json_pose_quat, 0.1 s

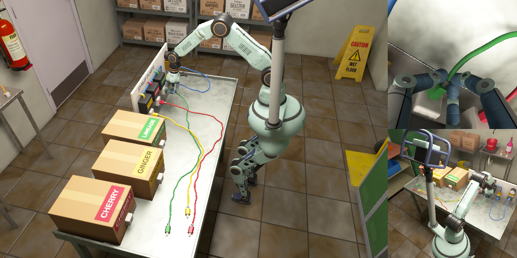R 565 64 58, 10 9 -99, -29 95 6, 3, tips 0 -16 145, 3 3 144, -7 5 142. Base. Camera -135 1392 1154, 28 -67 -69, -93 -38 0
{"arm": {"position": [0.565, 0.064, 0.058], "rotation": [0.054, -0.147, 0.987, 0.038], "gripper": 0.003, "thumb": [0.000, -0.016, 0.145], "index": [0.003, 0.003, 0.144], "middle": [-0.007, 0.005, 0.142]}, "base": [0.000, 0.000, 0.000]}

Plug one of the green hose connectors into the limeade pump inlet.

{"arm": {"position": [0.564, 0.064, 0.059], "gripper": 0.023, "thumb": [0.000, 0.008, 0.130], "index": [-0.025, -0.015, 0.116], "middle": [0.017, -0.009, 0.122]}}
